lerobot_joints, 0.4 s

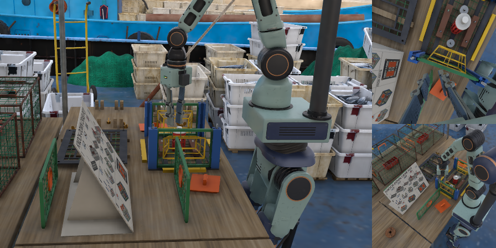R joints 8 13 -2 136 0 32 44, 349 -61 201, 0 -1 -100, -81 -58 1, 28. Torso joints 442. Base. Camera 519 1486 681, -13 -94 -31, -99 12 4
{"j1.pos": 8.4, "j2.pos": 12.6, "j3.pos": -2.1, "j4.pos": 135.5, "j5.pos": -0.4, "j6.pos": 31.9, "j7.pos": 44.3, "grip.pos": 20, "t1.pos": 441.8, "forward.pos": 0.0, "left.pos": 0.0, "turn_left.pos": 0.0}

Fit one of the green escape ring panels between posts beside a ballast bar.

{"j1.pos": -11.0, "j2.pos": 13.3, "j3.pos": -1.5, "j4.pos": 136.0, "j5.pos": 0.9, "j6.pos": 30.7, "j7.pos": 84.2, "grip.pos": 20, "t1.pos": 441.9, "forward.pos": 0.0, "left.pos": -0.2, "turn_left.pos": 0.0}
